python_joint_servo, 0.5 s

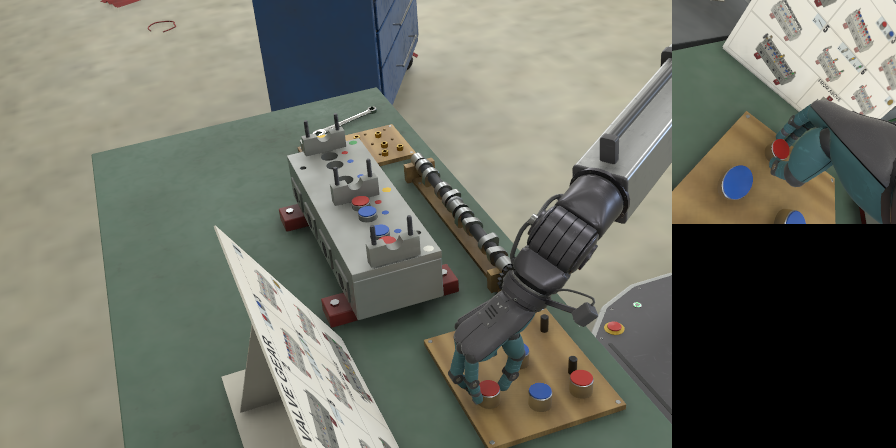R joints -33 83 283 -24 -53 42, 800 424 12, 0 0 -100, 100 0 0, 26, tips 15 27 122, 24 68 123, 6 67 123, -9 31 78, -18 32 69. Torso joints 626. Base. Camera 1156 1193 850, -19 -82 -55, -95 29 -12
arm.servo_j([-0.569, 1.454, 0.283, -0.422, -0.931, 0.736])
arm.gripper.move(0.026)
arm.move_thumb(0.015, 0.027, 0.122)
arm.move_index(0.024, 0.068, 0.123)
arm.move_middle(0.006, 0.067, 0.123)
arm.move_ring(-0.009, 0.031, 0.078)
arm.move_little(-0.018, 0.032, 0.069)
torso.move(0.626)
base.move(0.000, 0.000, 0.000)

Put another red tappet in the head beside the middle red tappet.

arm.servo_j([-0.568, 1.472, 0.282, -0.416, -0.947, 0.726])
arm.gripper.move(0.010)
arm.move_thumb(0.017, 0.039, 0.118)
arm.move_index(0.023, 0.060, 0.122)
arm.move_middle(0.006, 0.060, 0.120)
arm.move_ring(-0.009, 0.029, 0.070)
arm.move_little(-0.016, 0.030, 0.061)
